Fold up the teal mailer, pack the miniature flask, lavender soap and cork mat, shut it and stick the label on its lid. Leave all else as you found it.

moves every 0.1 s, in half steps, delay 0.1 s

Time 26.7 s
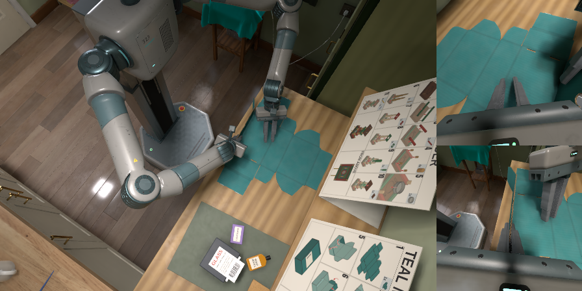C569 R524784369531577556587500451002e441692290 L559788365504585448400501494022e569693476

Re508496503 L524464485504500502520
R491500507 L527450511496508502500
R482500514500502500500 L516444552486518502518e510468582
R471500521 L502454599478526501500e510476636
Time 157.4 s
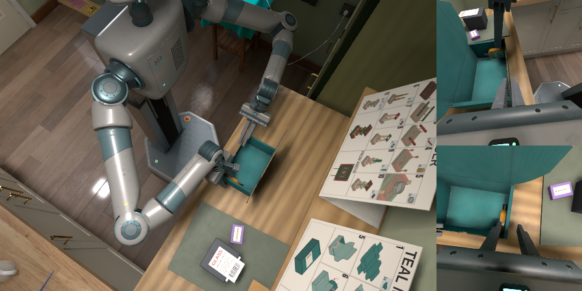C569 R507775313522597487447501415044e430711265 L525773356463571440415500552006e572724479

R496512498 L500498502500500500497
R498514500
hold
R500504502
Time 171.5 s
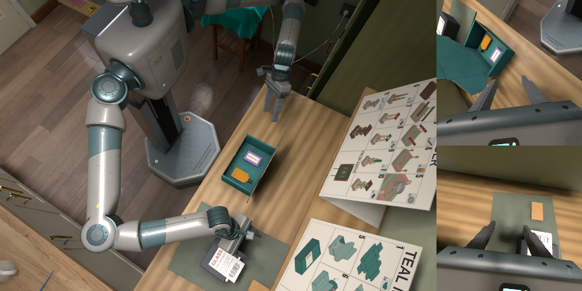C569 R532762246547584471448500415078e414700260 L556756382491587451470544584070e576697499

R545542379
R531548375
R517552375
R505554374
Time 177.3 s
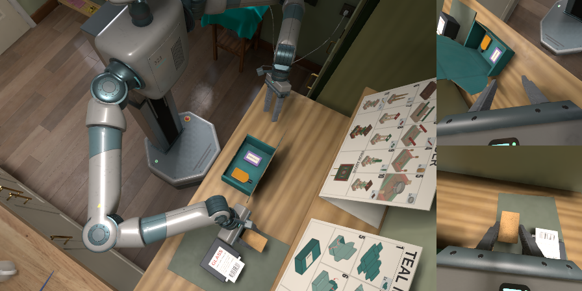C569 R527760258549581469447500415054e411700260 L556756382491587451470545584070e576697499

R388498595
R397502604
R418506615
R439508622e506514503
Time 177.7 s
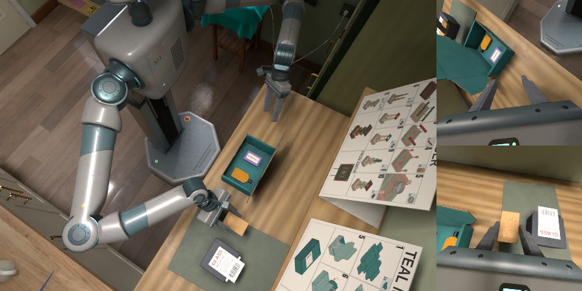C569 R512760272549582469447500415054e401699261 L556756382491587451470545584070e576697499

R472508628
R504508633
R532506637
R548506637e655560521
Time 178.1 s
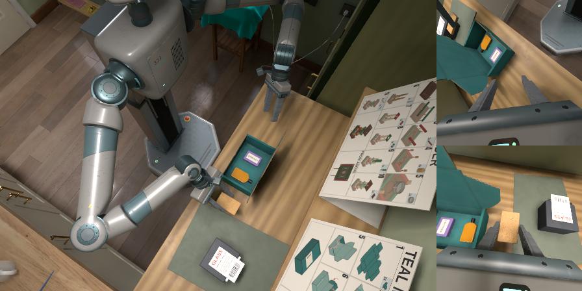C569 R509761294549582470447500415054e410705261 L556756382491587451470544584070e576697499

R558504634e669556533
R565502631
R569502629
R571502629
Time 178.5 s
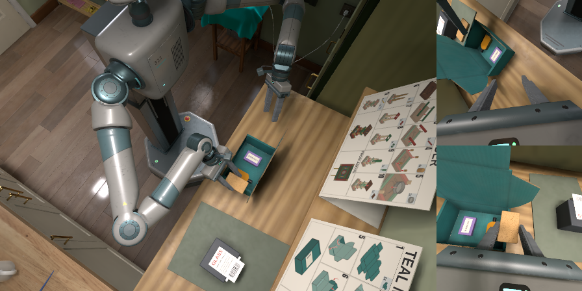C569 R519762315549582470447500415054e437714267 L556756382491587451470544584070e576697499

R575506628e668526575
R576510624e666490575
R571526611e649466566
R561546594e622466561
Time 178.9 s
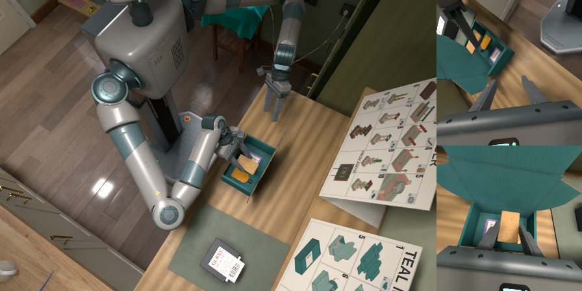C569 R530764332548582470447500415054e457717276 L556756382491587451470544584070e576697499

R545578564e573496547
R528598538e532528536
R510594517
R501570508
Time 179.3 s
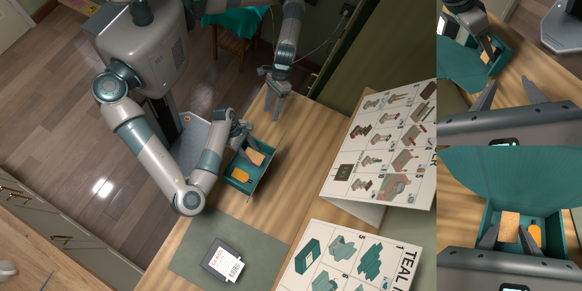C569 R538776342548582469447500415054e472715284 L556756383491587451470545584070e576697499

R498538502
hold
hold
hold
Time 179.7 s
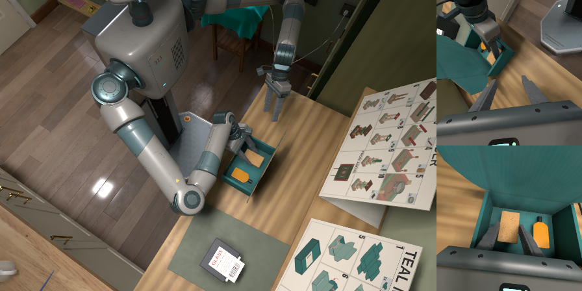C569 R538783343549582470447500415054e471720286 L556756382491587451470545584070e576697499

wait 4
R498500498
hold
hold
R498500498500500500513
hold
hold
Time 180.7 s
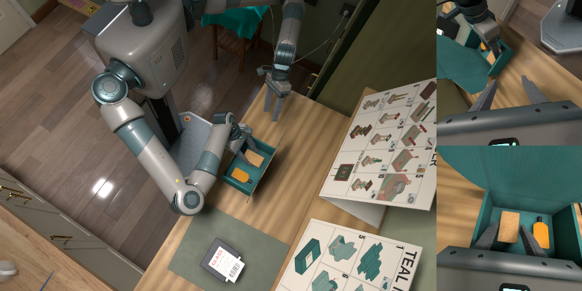C569 R538783343549582470447500415067e471720286 L556756382491587451470545584070e576697499

hold
R496490500 L496498500500500502500
R496452500 L498496498499494508500
R498410500e517448490 L502496496496488516500
R498384496500494500500e515428480 L505494495495484522500
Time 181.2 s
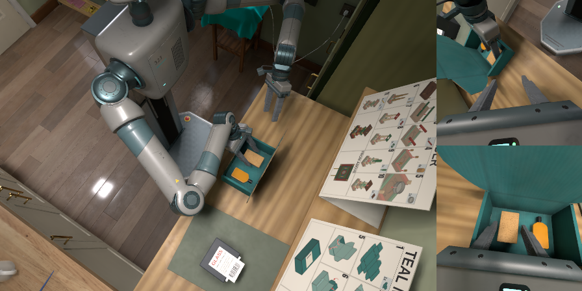C569 R538781343549582470447500415067e471720285 L556756382490586451469544584070e576697499

R497386492502486502500e500418468 L507494493493482523491
R494406481502472504500 L509494493493480525500
R491424473503462504500 L509494491493480525488
R486438462503454504500 L509494491493480525500
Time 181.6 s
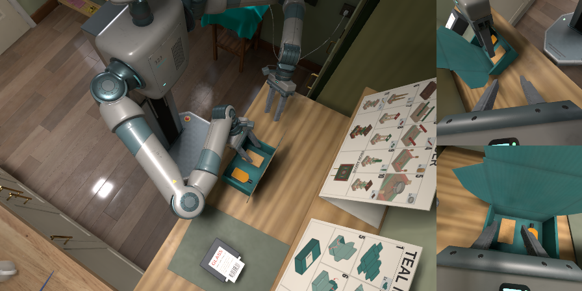C569 R538763341550583475455500411067e469705279 L558755381484583447454542579054e575699502

R481440457506450503497 L509492489493480525493
R474440450506448501500 L511492491495480526500
R466438448508448501500 L513492490495480526492
R463434443508448499500e354430438 L513490490493480525500
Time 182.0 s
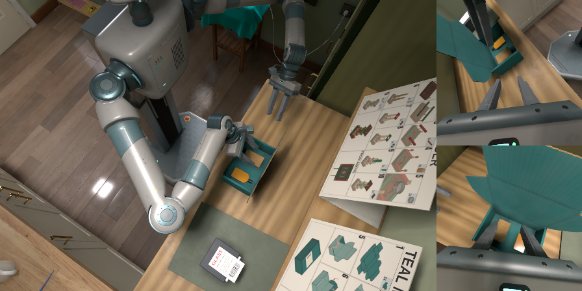C569 R536755335553584489477501403064e457697270 L560755380479579442442537572047e574700504

R457434440508448499497 L515490490493480525493
R455432438508448497500 L515492490493480525500
R453434436509448495500 L517492490493480525493
R456436432509448495500 L518490488493480525500
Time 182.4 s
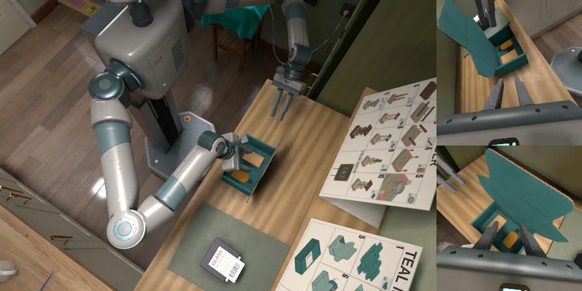C569 R529745326553584507505506400061e434687261 L562754378475574437430530564032e573702505

R456440430507448493496 L518490488493480525497
R460446429507448491500 L518492488493480525500
R464452429507448489500 L520492488493480525500
R470460430507448489500 L522490487493480523500
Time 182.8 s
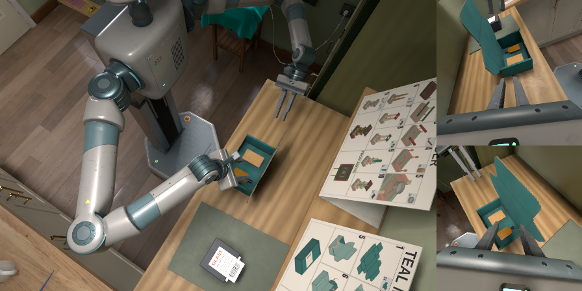C569 R523736315551582526533509406057e412682258 L565752376472568432419522555022e572704507

R476468431506448487500 L522490487493480523500
R486480430504448486500 L522490485493480525500
R496494431504450484500 L522492485493480525500
R510510435504450482500 L524494481493482523500
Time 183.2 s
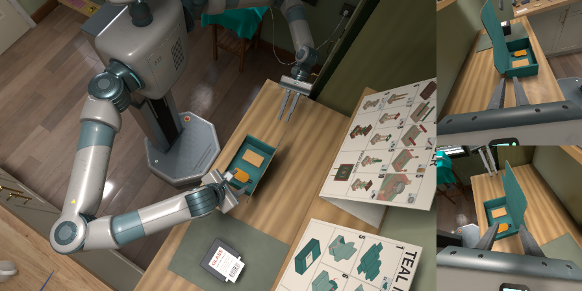C569 R519730302546577544561509421057e403684259 L569751374471560426411511544022e571707507

R523524440502452482496e548528500 L529494475493482521488
R540542456500456482500e568532500 L532496466494486517500
R551556478500462484492e584532502 L536500454494490513489
R560570517499474490500e584542506 L531502443
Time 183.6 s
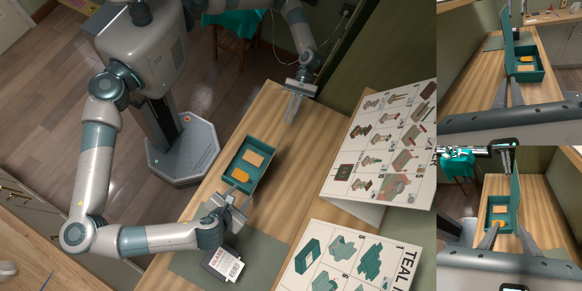C569 R521733293541572556578504437053e409687259 L573750370471555422407502536010e571709505

R566576554499484494481e586538508 L520500434
R567580583e577542511 L498498429500498500500
R559578592 L480498431
R542556572 L476496451
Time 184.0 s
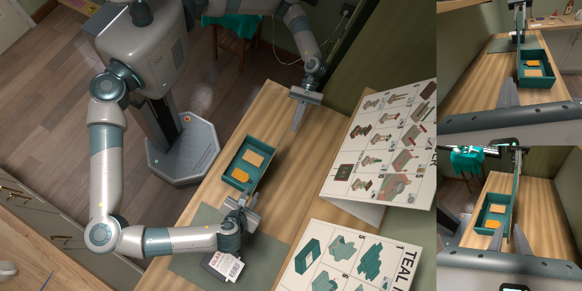C569 R532745298537571560585501447026e421693260 L577751360470553420406499534000e574711496

R523530543 L483496472
hold
R499502506500502500488
hold
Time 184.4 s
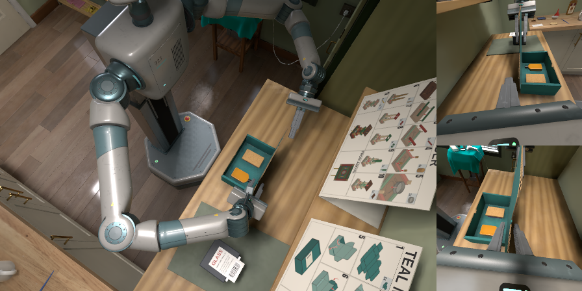C569 R537752307537571560585500447026e427697261 L575751353471553420406499534000e575711491

R498498502500500500500 L498498502
hold
R498498502500500500486
hold
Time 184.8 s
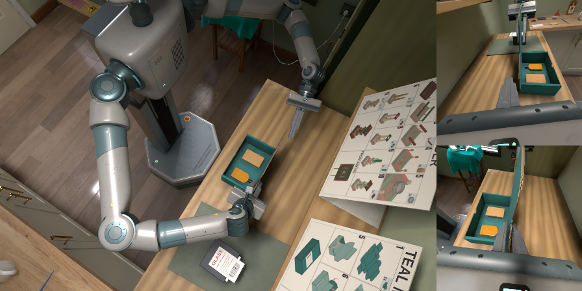C569 R537752307537571560585501447014e427697261 L574751353471553420406500534000e575711490

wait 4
R500498502
hold
hold
L475498505
L451498508500504500511e499496506
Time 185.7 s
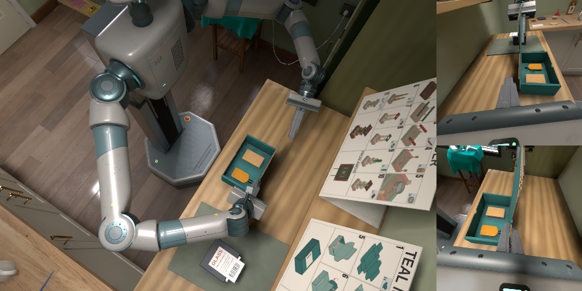C569 R537752307537571560585501447002e427697261 L574751353471553420406500534000e575711491

L432498500500512500500e503496492
L425498485500520500531
L426498463500526500500
L428498443500530500507
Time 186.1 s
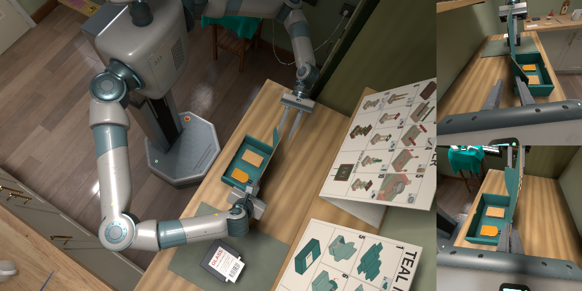C569 R537752307536571560585501448002e427697261 L565751353466553422408500539036e575711491

L436498430500524500500
L444498427500518500500
L467496442
L488496462498504500460
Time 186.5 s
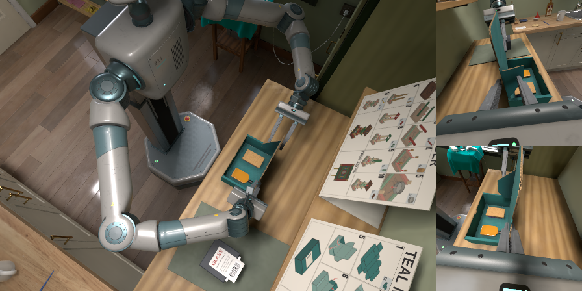C569 R537752306537571560585501447002e427697261 L556751343457553428414499551044e577713478

L504496482498500500460
L509498491498500500472
hold
hold
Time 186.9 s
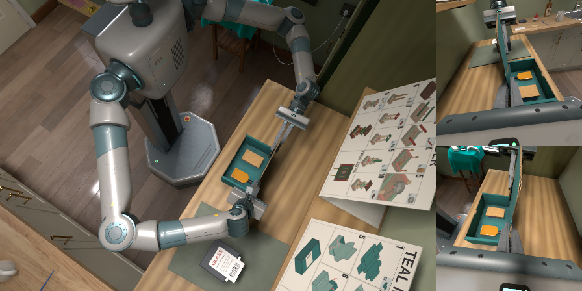C569 R537752307537571560585501448002e427697261 L556751339456553428415500552007e577714473

hold
hold
R499496506500500500533
hold
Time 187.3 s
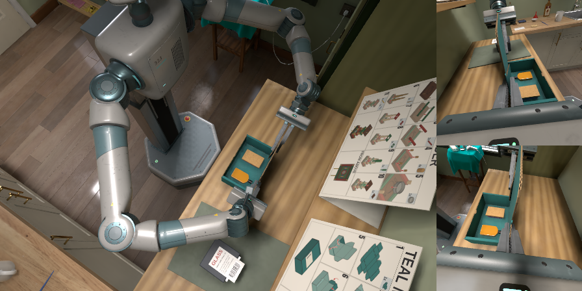C569 R537752306537571560585501447002e427697261 L556751339455553428415500553007e577714472

L500498500
L500498502500498500500
R497498496
R482494470
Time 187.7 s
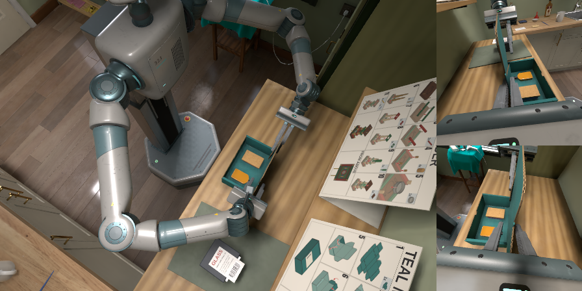C569 R537752307537571560585501447035e427697261 L556751339456553428415500552007e577714472

R463490439500498500500
R442490414
R430492415
R425494453
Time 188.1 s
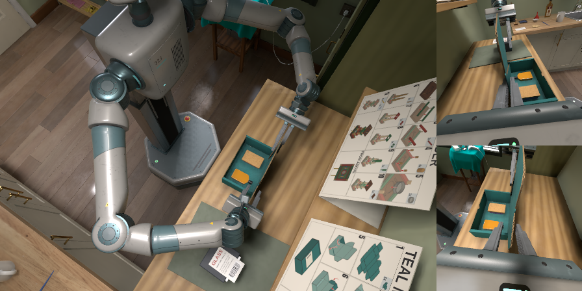C569 R530751296536571560585501448035e420696260 L556751339456553428414500552007e577714473

R427496503
R440498549e446492497
R455498573498498500500e466488498
R481498586500498500500
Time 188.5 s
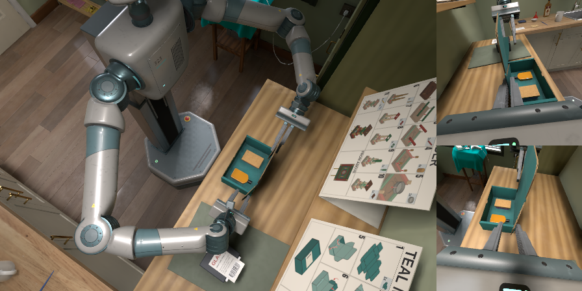C569 R520751298537571560585500448036e410695259 L556751339455553428415500553007e577714472

R502498587 L502498502498496498500
R505502571 L495498505492496487500
R494508548 L487500510485496476500
R482512530 L476502515480496465500
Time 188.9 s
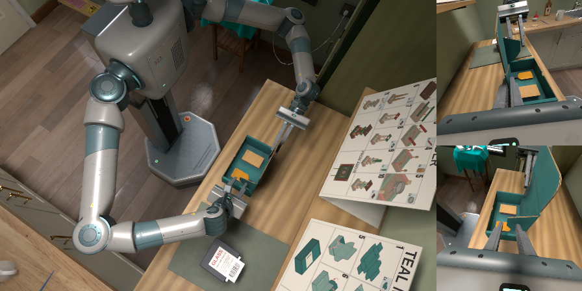C569 R520751309536571560586500448035e411694259 L556751339457553427415503553007e577714473

R473514521 L470504516477498461500
R474516519 L470508516477500459500
R476518517 L470510516477502459500
R478520515 L472512517477502461500
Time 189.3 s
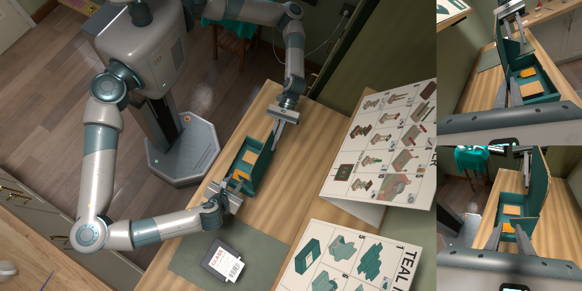C569 R516754312536571560586500448035e408695260 L552752342471551419418531548007e576714481

R478522513 L472514517477502461500e486524531
R478524513 L470516516477502461500
R478526515 L472518517477502459500
R480526514 L472520517477502459500
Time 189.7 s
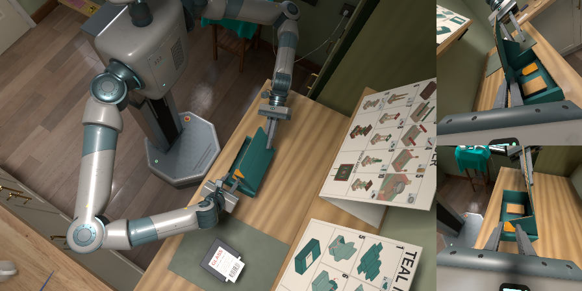C569 R513758314536571561586501448035e406696260 L548754344480545413426551544007e574717486

R482528514 L474522515477502459500
R482528512 L476524513477500459500
R484528512 L480524514479500461500
R489520509 L485518510485500472500
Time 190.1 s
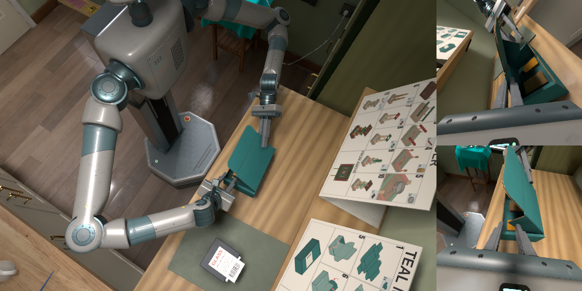C569 R510763315536571561586500448035e403698260 L544757346490536407442574535007e565733493

hold
hold
hold
hold
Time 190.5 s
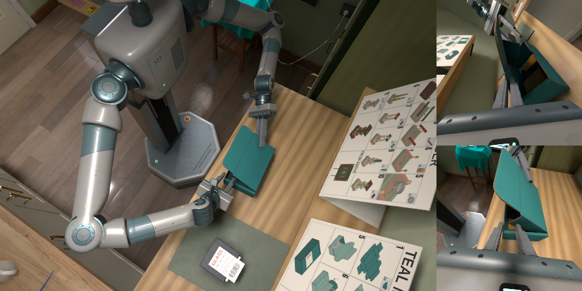C569 R509765316536571561586501448035e403699260 L543758347493533406447579532007e562737494

hold
R497464475500494500485
R494430453500488498474
R490392452500488498500
R485376476500490498491e489452495
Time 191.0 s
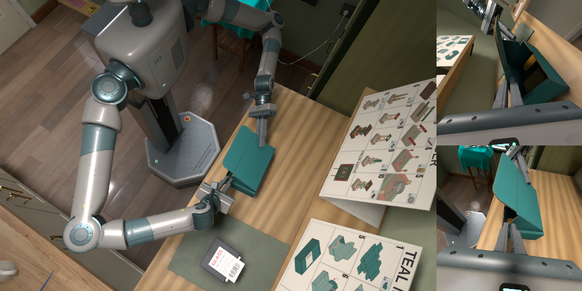C569 R509757310534571562588500452009e402696260 L543758347492533406447579532007e562737494

R485370508
R492376535
R510400568
R529428594
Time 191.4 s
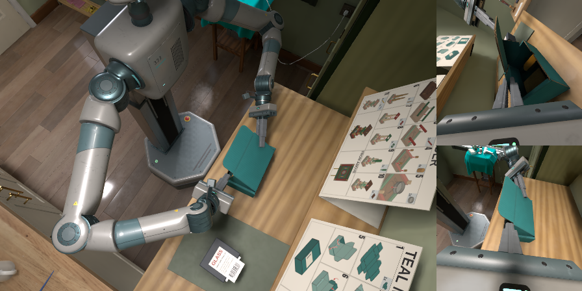C569 R507739312533571563589500454000e400690260 L543758347492533406447579532007e562737494

R548458617
R559480628e603496498
R564496635500500500500
R566504637
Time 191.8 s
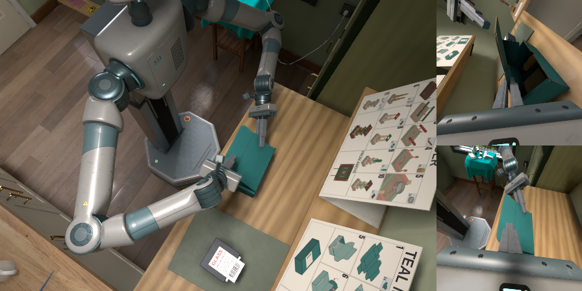C569 R516733332533571563589500454000e415688259 L543758347492533406447579532007e562737494

R566510637
R561514632
R532528603
R500544568e543518511
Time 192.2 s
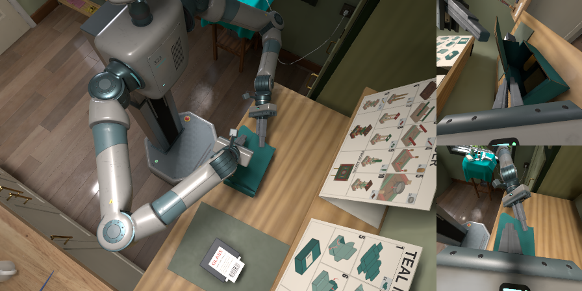C569 R526735352532571563589500454000e435689261 L543758347492533406447579532007e562737494

R471560539
R459566525
R459568521
R468570516
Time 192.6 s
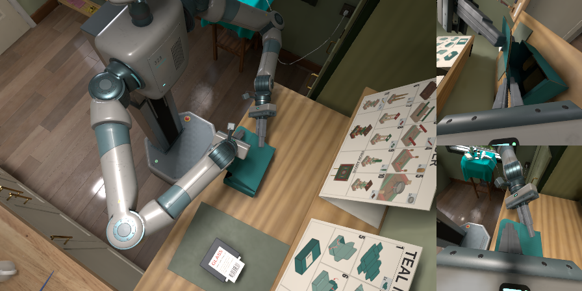C569 R523743357534571562589499454000e435692262 L543759347492534406448579533007e562737494

R487572506
R511572495
R536566482
R549556476 L498494500496500502500
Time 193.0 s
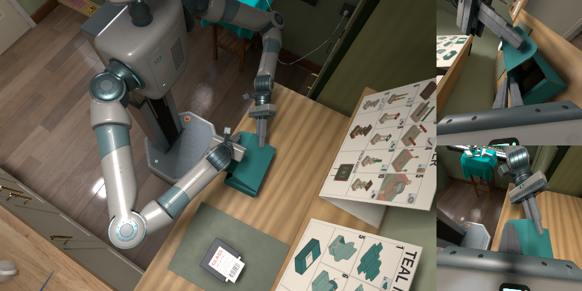C569 R522755357533570563589499454000e434699262 L544759347493534406448579533007e562737494

R539542479 L494500501491500493500
R522532489 L490506503486500482500e460550511
R504526497 L485514506483500474500e444568517
R496522502 L481518508484500470500e433576518
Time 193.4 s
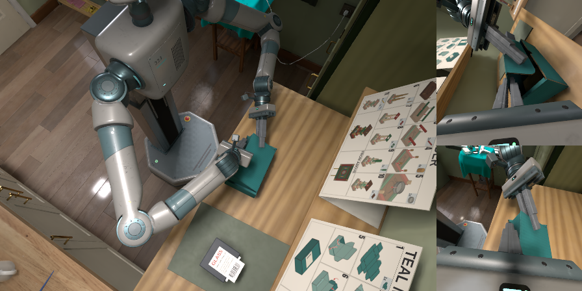C569 R527761355532571563589500454000e436703264 L543760347495530405454584528007e558742495

R494520501 L481522508484500468500e431574518
R496518502 L483524508484502468500e434566516
L485522506489502476500
L487516505494504485500
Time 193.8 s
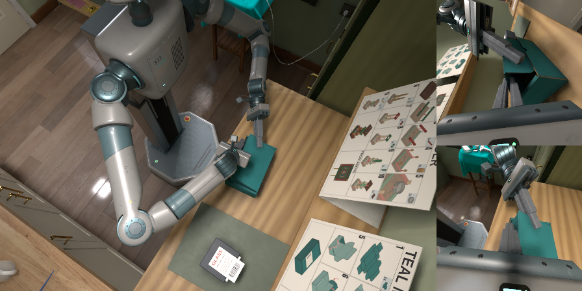C569 R526764356532571563589501454000e436704264 L542762347500522403467592521007e549751498

hold
hold
hold
hold
R483470478498498498500
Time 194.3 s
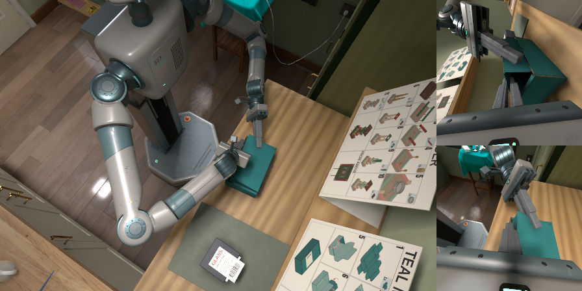C569 R525765356532571563589501454000e436705264 L542763348501520402471594519007e546755498

R465448457498496498500e452462482
R467424440498494498500
R484422436
R522438432
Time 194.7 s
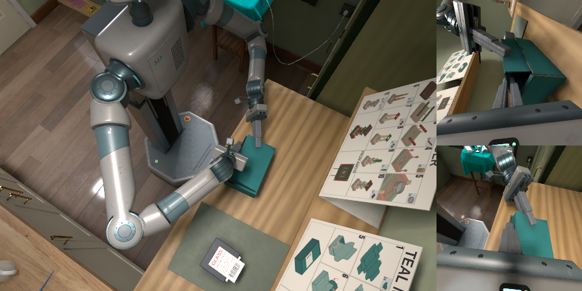C569 R521756348532571563590499456000e428699261 L541763348500520402471594519007e546754499

R552464434
R550500450
R534524472
R511528491
